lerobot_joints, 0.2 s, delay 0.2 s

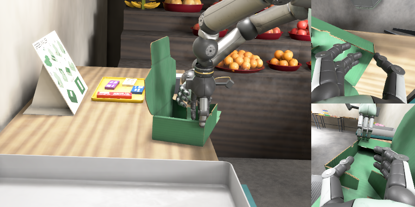R joints 53 50 -89 82 -10 53 124, 520 -88 871, 1 99 -11, 98 2 20, 49, tips 0 -32 144, 23 34 146, 0 34 146, -23 34 146. L joints 102 27 -120 99 -57 11 71, 522 110 869, -3 -14 -99, 1 99 -14, 28, tips 0 35 144, 23 -38 145, 0 -11 145, -23 -17 145. Torso joints 729. Base. Camera 712 1537 1309, -3 -96 -27, -100 2 4
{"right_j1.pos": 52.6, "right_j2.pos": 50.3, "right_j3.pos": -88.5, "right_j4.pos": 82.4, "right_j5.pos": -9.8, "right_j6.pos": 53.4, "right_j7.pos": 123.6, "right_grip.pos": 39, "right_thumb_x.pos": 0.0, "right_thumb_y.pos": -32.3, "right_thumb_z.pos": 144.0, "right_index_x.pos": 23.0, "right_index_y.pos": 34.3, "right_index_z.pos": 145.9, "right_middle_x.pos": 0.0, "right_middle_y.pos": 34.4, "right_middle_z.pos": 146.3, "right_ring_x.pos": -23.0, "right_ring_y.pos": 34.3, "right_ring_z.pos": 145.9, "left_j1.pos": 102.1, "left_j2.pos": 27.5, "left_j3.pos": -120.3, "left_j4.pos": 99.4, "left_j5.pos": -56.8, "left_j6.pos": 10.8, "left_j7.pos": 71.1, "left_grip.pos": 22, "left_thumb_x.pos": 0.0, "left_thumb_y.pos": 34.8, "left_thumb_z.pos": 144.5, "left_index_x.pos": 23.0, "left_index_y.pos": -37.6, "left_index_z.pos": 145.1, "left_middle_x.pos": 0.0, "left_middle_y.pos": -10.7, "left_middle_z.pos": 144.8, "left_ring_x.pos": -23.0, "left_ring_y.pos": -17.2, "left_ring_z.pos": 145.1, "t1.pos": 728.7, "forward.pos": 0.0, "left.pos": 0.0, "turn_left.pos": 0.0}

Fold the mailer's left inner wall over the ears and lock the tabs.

{"right_j1.pos": 52.4, "right_j2.pos": 50.0, "right_j3.pos": -88.5, "right_j4.pos": 81.9, "right_j5.pos": -9.8, "right_j6.pos": 53.8, "right_j7.pos": 123.9, "right_grip.pos": 45, "right_thumb_x.pos": 0.0, "right_thumb_y.pos": -37.2, "right_thumb_z.pos": 144.6, "right_index_x.pos": 23.0, "right_index_y.pos": 36.7, "right_index_z.pos": 146.9, "right_middle_x.pos": 0.0, "right_middle_y.pos": 35.8, "right_middle_z.pos": 146.1, "right_ring_x.pos": -23.0, "right_ring_y.pos": 36.9, "right_ring_z.pos": 146.8, "left_j1.pos": 101.7, "left_j2.pos": 26.4, "left_j3.pos": -121.0, "left_j4.pos": 99.2, "left_j5.pos": -57.2, "left_j6.pos": 9.4, "left_j7.pos": 71.8, "left_grip.pos": 8, "left_thumb_x.pos": 0.0, "left_thumb_y.pos": 16.5, "left_thumb_z.pos": 140.5, "left_index_x.pos": 23.0, "left_index_y.pos": -22.7, "left_index_z.pos": 145.1, "left_middle_x.pos": 0.0, "left_middle_y.pos": -4.8, "left_middle_z.pos": 143.7, "left_ring_x.pos": -23.0, "left_ring_y.pos": -11.3, "left_ring_z.pos": 143.9, "t1.pos": 727.9, "forward.pos": 0.0, "left.pos": 0.0, "turn_left.pos": 0.0}
